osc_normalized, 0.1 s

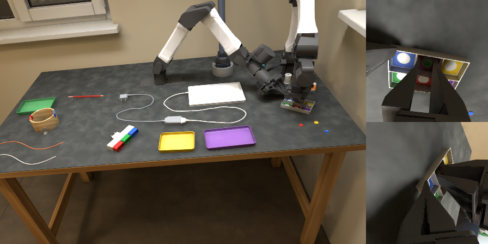R 250 250 802, 57 60 -57, 40 40 82, 0. L 293 285 794, 1 0 -100, 52 86 0, 21. Camera 1277 -73 1474, -79 -9 -61, -5 99 -9

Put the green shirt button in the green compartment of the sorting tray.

[0.001, 0.002, 0.000, 0.000, 0.000, 0.000, 1.00, -0.005, -0.003, 0.000, -0.004, 0.004, 0.005, 0.65]
